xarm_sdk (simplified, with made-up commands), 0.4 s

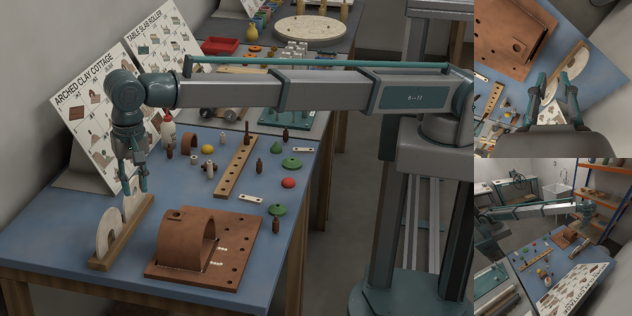R 635 -673 183, 0 1 -100, 62 -79 -1, 25. Base. Camera 1691 -149 942, -83 -23 -51, -27 96 0
arm.set_servo_cartesian([635.4, -673.5, 183.5, -179.7, -0.3, 38.1])
arm.set_gripper_position(217)
base.move(0.0, 0.0, 0.0)

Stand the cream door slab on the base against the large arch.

arm.set_servo_cartesian([641.1, -710.9, 182.0, -179.7, 0.0, 17.9])
